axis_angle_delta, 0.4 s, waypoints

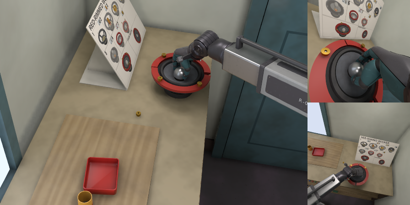R 669 -330 93, -1 0 -100, 74 -67 -1, 42, tips 14 18 122, 23 75 123, 6 75 124, -8 28 64, -17 31 57. Base. Camera 383 818 1059, 23 -68 -70, -92 -37 7

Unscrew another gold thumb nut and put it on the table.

position: 1.0 0.6 0.0; rotation: 0.04 -0.11 -0.99 5.0; gripper: 2.6; thumb: 0.4 2.8 -0.8; index: -0.1 -1.0 -0.1; middle: -0.1 -1.8 -0.6; ring: 0.0 0.0 -0.1; little: 0.1 0.0 0.1
base: 0.0 0.0 0.0
